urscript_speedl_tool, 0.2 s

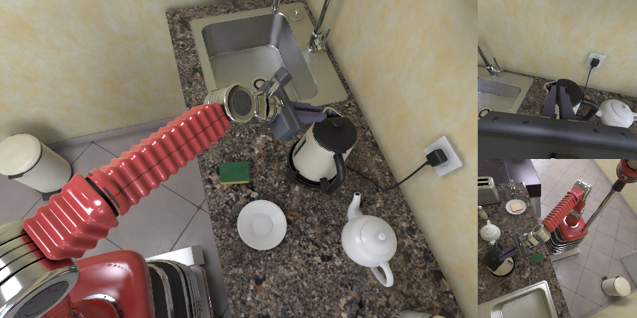R 210 597 383, 80 53 28, 33 0 -94, 8. Camera 1784, 2 92 40, 100 -2 0

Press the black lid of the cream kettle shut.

speedl(in_tool([0.004, -0.001, -0.168, 0.01, 0.00, 0.00]), a=5)
rq_move(159)
